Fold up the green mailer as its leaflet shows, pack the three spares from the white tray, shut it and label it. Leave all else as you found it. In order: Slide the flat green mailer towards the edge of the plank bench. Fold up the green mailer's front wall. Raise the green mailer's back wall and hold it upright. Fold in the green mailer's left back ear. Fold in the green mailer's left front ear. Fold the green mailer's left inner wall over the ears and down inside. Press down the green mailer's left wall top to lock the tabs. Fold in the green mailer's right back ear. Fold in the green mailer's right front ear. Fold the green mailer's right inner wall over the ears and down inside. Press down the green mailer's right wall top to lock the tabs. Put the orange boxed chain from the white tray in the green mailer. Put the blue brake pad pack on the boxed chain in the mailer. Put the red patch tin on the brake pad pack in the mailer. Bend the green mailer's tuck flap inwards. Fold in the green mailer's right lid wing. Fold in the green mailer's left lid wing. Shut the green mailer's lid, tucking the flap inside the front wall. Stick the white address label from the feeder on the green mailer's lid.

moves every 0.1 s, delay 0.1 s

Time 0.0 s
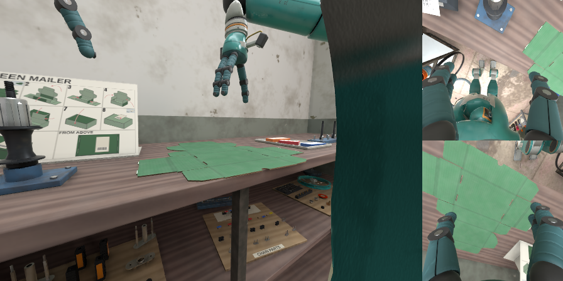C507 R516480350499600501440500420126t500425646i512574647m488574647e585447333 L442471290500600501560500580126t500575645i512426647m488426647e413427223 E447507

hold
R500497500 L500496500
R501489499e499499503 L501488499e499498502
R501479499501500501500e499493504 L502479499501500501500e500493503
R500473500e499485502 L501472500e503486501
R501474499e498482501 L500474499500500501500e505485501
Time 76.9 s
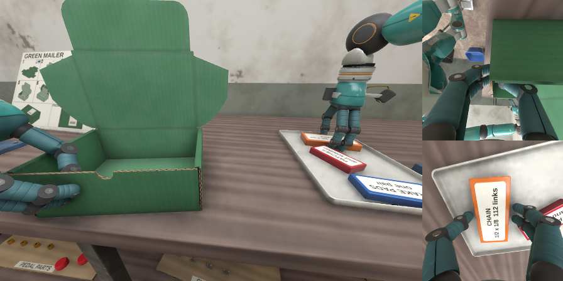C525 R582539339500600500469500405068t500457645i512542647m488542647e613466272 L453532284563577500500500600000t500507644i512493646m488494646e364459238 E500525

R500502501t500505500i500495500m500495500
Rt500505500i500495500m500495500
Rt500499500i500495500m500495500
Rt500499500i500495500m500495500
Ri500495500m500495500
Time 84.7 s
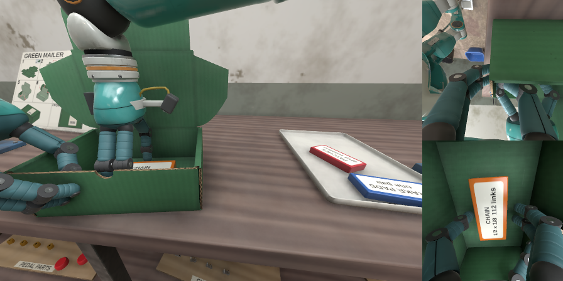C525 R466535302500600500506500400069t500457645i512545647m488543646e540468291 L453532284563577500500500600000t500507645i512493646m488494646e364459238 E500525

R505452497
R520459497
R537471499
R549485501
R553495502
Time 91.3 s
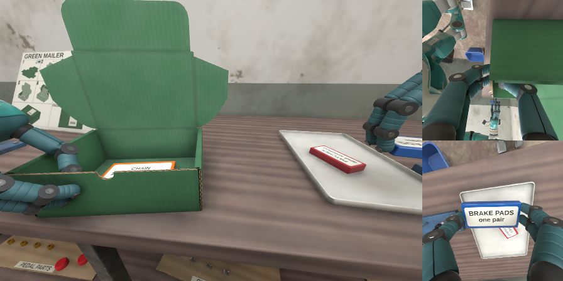C525 R574518292500600501403500525094t500442646i512553647m488553647e631449245 L453532284563577500500500600000t500507645i512493646m488494646e364460238 E500525

hold
R500500501
hold
hold
hold
R500501501
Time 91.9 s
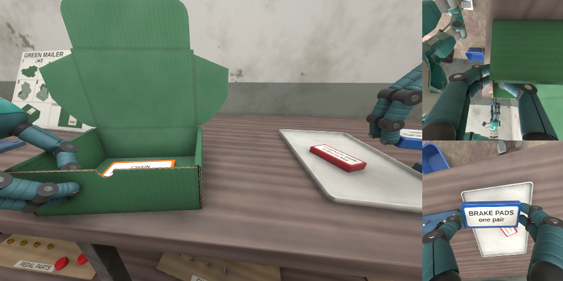C525 R574517292500600500403500525094t500442646i512553647m488553647e630447245 L453531284563578500500500600000t500507645i512493646m488494646e364459238 E500525

Rt500516500i500489500m500489500
R500501501
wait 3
R479499504500497500500
R457497508500494500500
R449496511500493500500 L499504500500500500500
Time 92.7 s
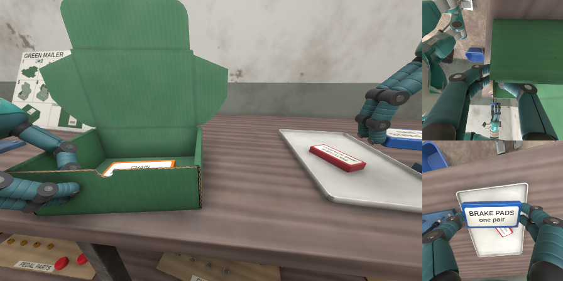C525 R568517294500600500402500522093t500443645i512554647m488553647e629448248 L453532284563578500500500600000t500507645i512493646m488494646e364459239 E500525

R450497511500493500500
R450497510500493500500e466501541
R450497510500493500500
R450497510500493501500
R450497509500493501500
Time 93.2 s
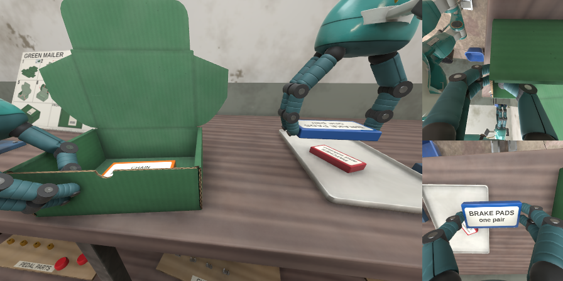C525 R540515299501600500400501509093t500443645i512554647m488553647e612450271 L453532284563577500500500600000t500507645i512493646m488494646e364459238 E500525

R450497508500494500500
R450497507500495500500e456495524
R449499504500496501500e451474517
R449499502e446457509
R450499501e442456503
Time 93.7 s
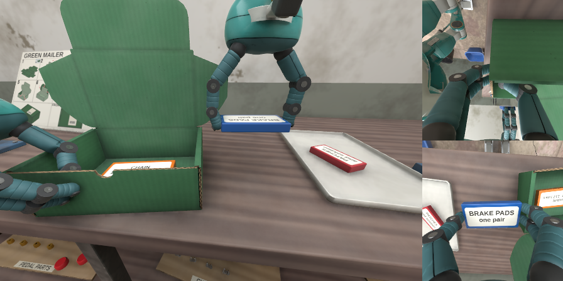C525 R512514302500600500400500499093t500443645i512554647m488553647e587446286 L453532284563577500500500600000t500507645i512493646m488494646e364459238 E500525

R450499500e442467500
R450500498e445481499
R449500498e448492499
R449500499501500500500e450501499
R451504499e453509499
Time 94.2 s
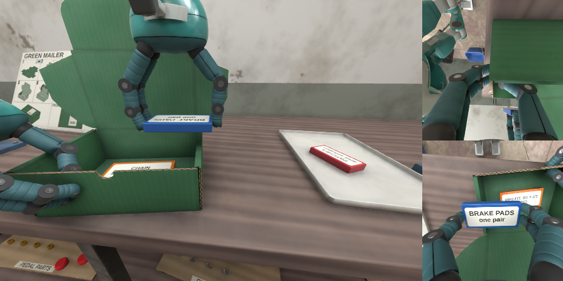C525 R485514301500600500400500499093t500443645i512554647m488553647e556431286 L453532284563577500500500600000t500507645i512493646m488494646e364459238 E500525

R458511501e460514499
R468521502e468518500
R483516502
R495505501
R500500501 L500504499
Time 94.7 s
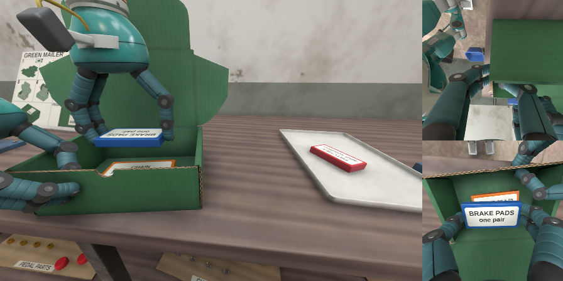C525 R468520302501600500400501499093t500443645i512554647m488553647e537438286 L453531284563577500500500600000t500507645i512493646m488494646e364459238 E500525

hold
R500504501
R499521505500499500500
R498538507500498500500
R498536505
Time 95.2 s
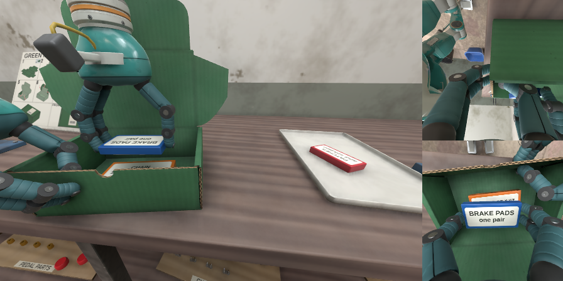C525 R467526303501600500400501498093t500443645i512554647m488553647e536440287 L453532284563577500500500600000t500507645i512493646m488494646e364459238 E500525

R499523502
R500511501
R501505500t500511501i500491500m500491500
R500502500t500504500i500497500m500497500
Rt500499500i500501500m500501500
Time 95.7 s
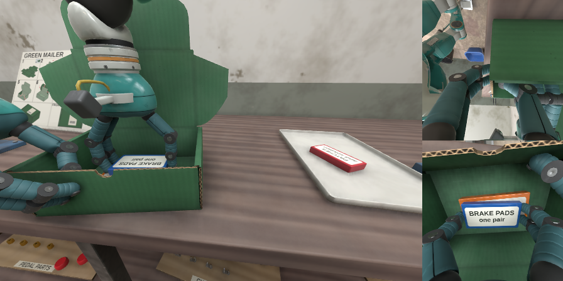C525 R467535304500600501400500498094t500443645i512554646m488554646e534447288 L453532284563577500500500600000t500507645i512493646m488494646e364459238 E500525

R500502501t500498500i500502500m500502500
Rt500498500i500503500m500503500
Rt500497500i500505500m500505500
Rt500492500i500511500m500512500
Rt500493500i500512500m500513500
Rt500497500i500510500m500511500
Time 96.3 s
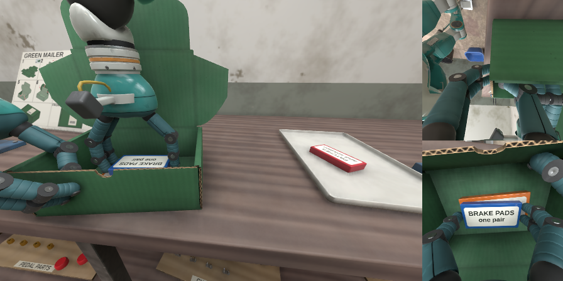C525 R467535304500600500400500498106t500437645i512560646m488559646e534447288 L453532284563577500500500600000t500507645i512493646m488494646e364459238 E500525

Ri500503500m500504500
R500500500
Ri500498500m500498500
R500498500i500497500m500497500
R500486500m500497500
R501471500i500498500m500497500
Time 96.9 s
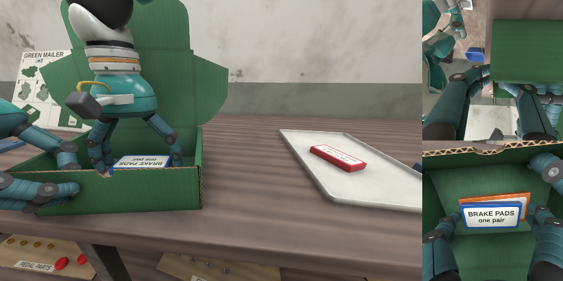C525 R467535304500600500400500498117t500434645i512567646m488568646e534447288 L453532284563577500500500600000t500507645i512493646m488494646e364459238 E500525

R504460499
R510457496
R526468497
R543483499
R551494500499500500500
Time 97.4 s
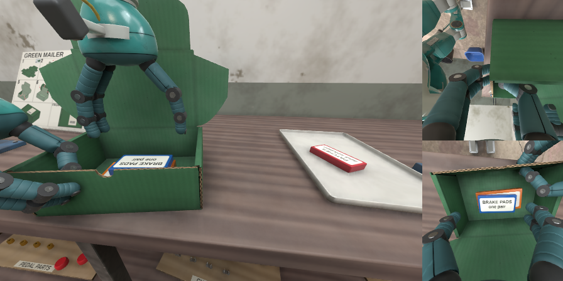C525 R473516302500600501400500497114t500434645i512565646m488565646e542435286 L453532284563577500500500600000t500508645i512493646m488494646e364459238 E500525

R552499501
R552501501
R552500501
R552500502
R552501502499499500500t500503500i500495500m500495500
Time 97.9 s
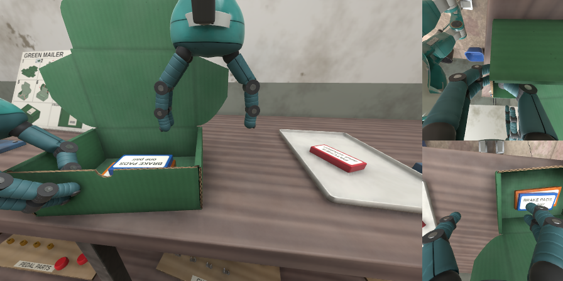C525 R501515303500600501400500497114t500434645i512565646m488565646e569430285 L453532284563577500500500600000t500507645i512493646m488494646e364459238 E500525

R552503505499498500500t500511500i500488500m500487500
R551503508500497499500t500511500i500488500
R550503511500495499500t500509500i500488500m500488500
R550505513500494499500t500506500i500488500m500487500e535505483
R550505516500494500500t500505500i500488500m500487500e531506483
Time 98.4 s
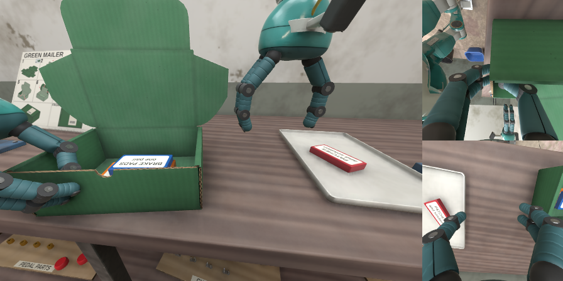C525 R530516306500600500400500492091t500444645i512552646m488552646e594431277 L453532284563577500500500600000t500507645i512493646m488494646e364459238 E500525

R549505516500493500500t500506500i500489500m500489500e529507483
R549507515500493499500t500508500i500495500m500495500
R549505516500493499500t500509500i500496500m500497500
R550504516500494500500t500510500
R546505514500494500500t500499500i500497500m500497500
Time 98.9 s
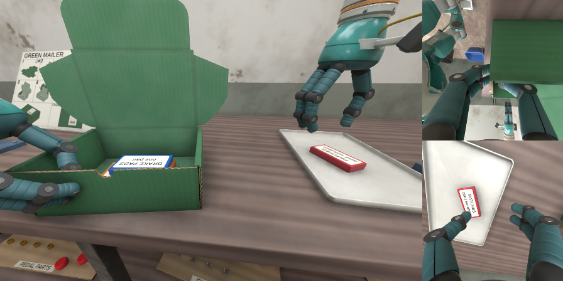C525 R557518314500600500402500480068t500454645i512540646m488539646e610436268 L453532284563577500500500600000t500507645i512493646m488494646e364459238 E500525

R528503509t500504500i500493500m500494500
R509501504t500502500i500499500m500499500
Rt500508500i500497500m500497500
Rt500502500i500503500m500503500
hold
